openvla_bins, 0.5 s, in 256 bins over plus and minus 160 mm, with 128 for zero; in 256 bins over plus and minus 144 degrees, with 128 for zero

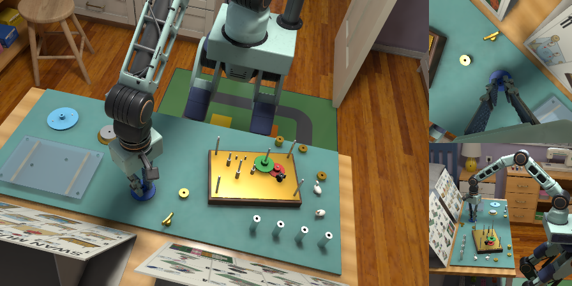R -175 104 825, -9 61 79, -70 52 -48, 16. Base. Camera 772, 9 -61 -79

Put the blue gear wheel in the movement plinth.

190 94 102 127 137 139 1 128 128 128
